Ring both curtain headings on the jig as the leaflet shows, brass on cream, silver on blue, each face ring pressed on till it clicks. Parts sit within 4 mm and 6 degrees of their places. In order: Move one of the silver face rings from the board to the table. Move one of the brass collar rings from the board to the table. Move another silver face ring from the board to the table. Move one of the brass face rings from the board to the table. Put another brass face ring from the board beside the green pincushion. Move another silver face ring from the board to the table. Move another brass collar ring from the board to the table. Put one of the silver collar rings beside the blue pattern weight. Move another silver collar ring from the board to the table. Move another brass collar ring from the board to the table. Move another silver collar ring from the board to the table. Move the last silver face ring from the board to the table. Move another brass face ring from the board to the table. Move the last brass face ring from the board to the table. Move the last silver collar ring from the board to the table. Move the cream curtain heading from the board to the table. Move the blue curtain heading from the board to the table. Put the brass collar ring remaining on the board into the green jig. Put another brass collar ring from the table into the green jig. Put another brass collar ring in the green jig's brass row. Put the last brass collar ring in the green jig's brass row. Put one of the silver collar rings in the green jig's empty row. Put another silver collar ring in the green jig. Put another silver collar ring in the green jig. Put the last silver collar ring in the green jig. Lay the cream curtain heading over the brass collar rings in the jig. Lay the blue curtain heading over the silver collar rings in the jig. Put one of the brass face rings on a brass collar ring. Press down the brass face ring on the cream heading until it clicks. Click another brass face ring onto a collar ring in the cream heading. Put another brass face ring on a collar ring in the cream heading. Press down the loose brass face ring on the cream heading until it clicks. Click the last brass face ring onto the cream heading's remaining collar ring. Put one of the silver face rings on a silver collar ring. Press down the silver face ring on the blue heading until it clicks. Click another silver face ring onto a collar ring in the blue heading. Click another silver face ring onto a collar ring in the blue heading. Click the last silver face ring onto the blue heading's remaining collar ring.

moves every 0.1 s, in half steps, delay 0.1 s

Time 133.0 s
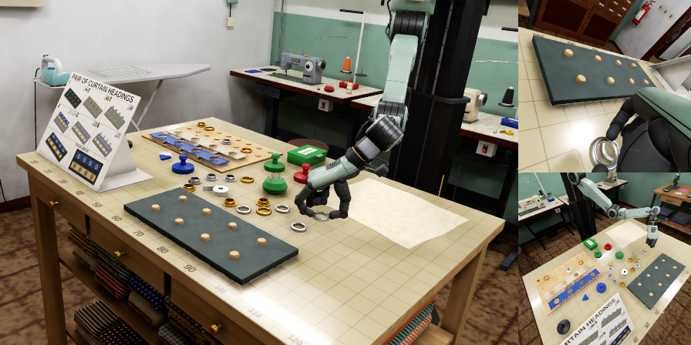C522 R549641516500600501400500508022t523528629i523584630m508553578r486550569e606592599

R499560502
R499546502
R499528502
R499510502
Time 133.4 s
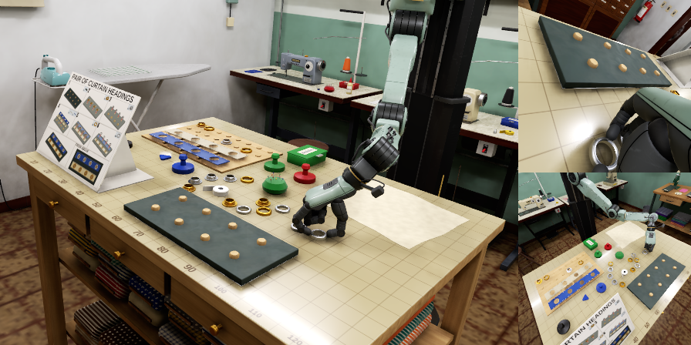C522 R549651516500600500400500508022t523528629i523584630m508553578r486550569e606592600

hold
hold
Rt500501500i500498500
R500500500t500501500i500499500
Rt500499500i500501500
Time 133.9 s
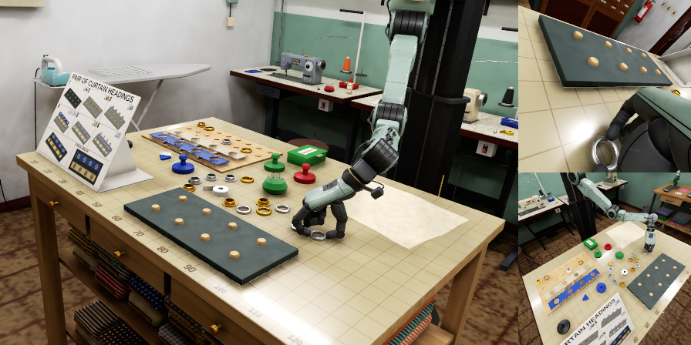C522 R549651516500600500400500508023t523527629i523585630m508553578r486550569e606593600

R500498500
Rt500498500i500501500
R500492500t500498500i500502500
R500460500t500496500i500504500
R498426503t499497500i499504500m500499505r500499504
R491410519m500500507r500499507
